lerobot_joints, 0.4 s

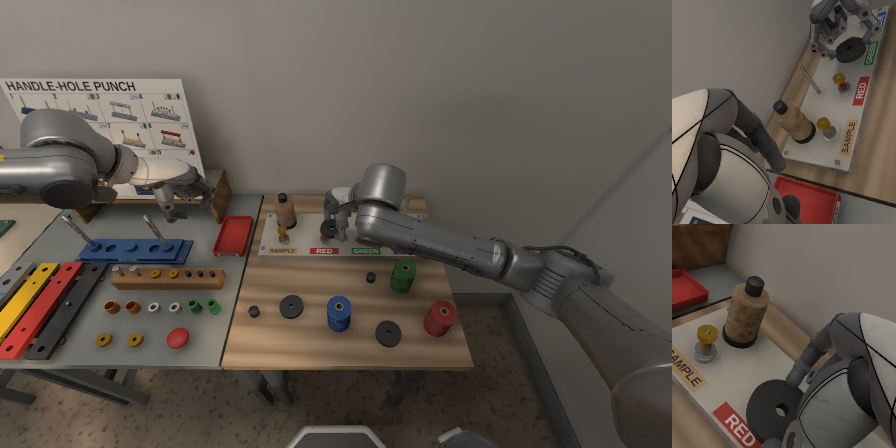R joints 46 32 -58 115 32 -75 64, 597 10 119, -8 20 -98, 94 35 -1, 32, tips 14 17 125, 16 83 125, 7 48 68, -12 46 60. L joints 84 92 -98 131 79 -30 17, 549 299 223, 0 0 -100, -70 71 0, 12, tips 16 -31 122, 18 -71 123, 7 -47 80, -11 -43 71. Torso joints 752. Base. Head 0 48. Camera 134 1 649, 67 0 -75, 0 -100 0
{"right_j1.pos": 46.2, "right_j2.pos": 32.2, "right_j3.pos": -57.5, "right_j4.pos": 115.2, "right_j5.pos": 31.8, "right_j6.pos": -74.6, "right_j7.pos": 63.7, "right_grip.pos": 31, "right_thumb_x.pos": 14.0, "right_thumb_y.pos": 17.4, "right_thumb_z.pos": 125.2, "right_index_x.pos": 16.1, "right_index_y.pos": 82.8, "right_index_z.pos": 124.6, "right_middle_x.pos": 6.9, "right_middle_y.pos": 48.5, "right_middle_z.pos": 67.5, "right_ring_x.pos": -11.6, "right_ring_y.pos": 46.4, "right_ring_z.pos": 60.1, "left_j1.pos": 83.9, "left_j2.pos": 91.6, "left_j3.pos": -97.5, "left_j4.pos": 131.0, "left_j5.pos": 78.5, "left_j6.pos": -30.4, "left_j7.pos": 17.3, "left_grip.pos": 12, "left_thumb_x.pos": 16.4, "left_thumb_y.pos": -30.8, "left_thumb_z.pos": 122.0, "left_index_x.pos": 17.9, "left_index_y.pos": -71.4, "left_index_z.pos": 123.3, "left_middle_x.pos": 7.0, "left_middle_y.pos": -47.1, "left_middle_z.pos": 80.4, "left_ring_x.pos": -10.8, "left_ring_y.pos": -43.3, "left_ring_z.pos": 71.3, "t1.pos": 751.9, "forward.pos": 0.0, "left.pos": 0.0, "turn_left.pos": 0.0, "pan.pos": -0.1, "tilt.pos": 48.0}

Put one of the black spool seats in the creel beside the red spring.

{"right_j1.pos": 55.3, "right_j2.pos": 28.4, "right_j3.pos": -54.9, "right_j4.pos": 100.4, "right_j5.pos": 40.0, "right_j6.pos": -70.8, "right_j7.pos": 57.2, "right_grip.pos": 16, "right_thumb_x.pos": 13.9, "right_thumb_y.pos": 23.3, "right_thumb_z.pos": 124.3, "right_index_x.pos": 16.7, "right_index_y.pos": 77.5, "right_index_z.pos": 123.5, "right_middle_x.pos": 6.9, "right_middle_y.pos": 48.5, "right_middle_z.pos": 67.5, "right_ring_x.pos": -11.6, "right_ring_y.pos": 46.4, "right_ring_z.pos": 60.0, "left_j1.pos": 84.0, "left_j2.pos": 91.7, "left_j3.pos": -97.5, "left_j4.pos": 131.1, "left_j5.pos": 78.5, "left_j6.pos": -30.4, "left_j7.pos": 17.4, "left_grip.pos": 12, "left_thumb_x.pos": 16.3, "left_thumb_y.pos": -30.8, "left_thumb_z.pos": 122.0, "left_index_x.pos": 17.8, "left_index_y.pos": -71.2, "left_index_z.pos": 123.3, "left_middle_x.pos": 6.2, "left_middle_y.pos": -47.2, "left_middle_z.pos": 80.3, "left_ring_x.pos": -10.8, "left_ring_y.pos": -43.3, "left_ring_z.pos": 70.7, "t1.pos": 751.8, "forward.pos": 0.0, "left.pos": -0.1, "turn_left.pos": 0.0, "pan.pos": -0.1, "tilt.pos": 48.0}
